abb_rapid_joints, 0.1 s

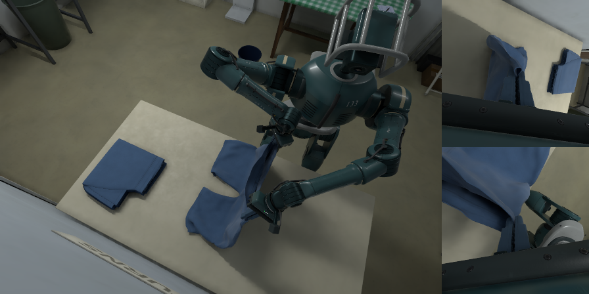R joints 135 43 -118 136 125 -76 132, 258 -153 1064, -15 -4 -99, -79 -60 15, 2. L joints 106 -11 -115 50 -58 45 -131, 592 -181 1058, 32 -48 -82, -16 -88 45, 3. Torso joints 417. Base. Camera 805 -239 1915, -46 -12 -88, -32 95 4
T_ROB_R: MoveAbsJ [134.6,42.6,-117.9,135.9,125.0,-75.6,131.7], vmax, fine, tool0;
T_ROB_R: g_MoveTo 2.0;
T_ROB_L: MoveAbsJ [106.3,-10.8,-114.6,50.3,-58.1,45.2,-130.5], vmax, fine, tool0;
T_ROB_L: g_MoveTo 3.2;
Set_torso [416.9];
Set_base [0.0,0.0,0.0];

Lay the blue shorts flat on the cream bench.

T_ROB_R: MoveAbsJ [132.6,39.4,-118.2,135.3,123.6,-73.4,133.6], vmax, fine, tool0;
T_ROB_R: g_MoveTo 0.0;
T_ROB_L: MoveAbsJ [105.6,-8.6,-115.3,53.0,-58.9,43.4,-129.8], vmax, fine, tool0;
Set_base [0.0,0.2,0.0];
